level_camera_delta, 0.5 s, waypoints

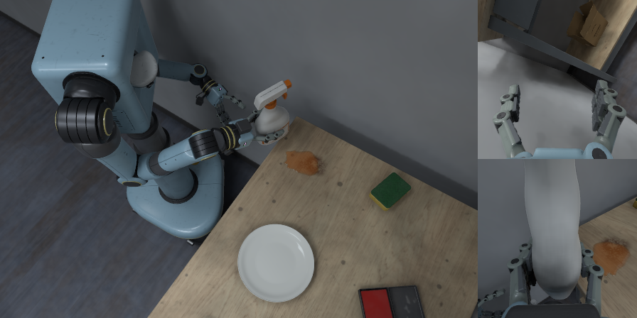R 24 913 566, 82 34 46, 44 12 -89, 55. L -114 1206 781, 64 34 -69, -53 84 -8, 104. Camera 1903, -8 89 44, 100 9 0

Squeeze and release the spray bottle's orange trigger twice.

R462602554499472498490 L508506486469493517500
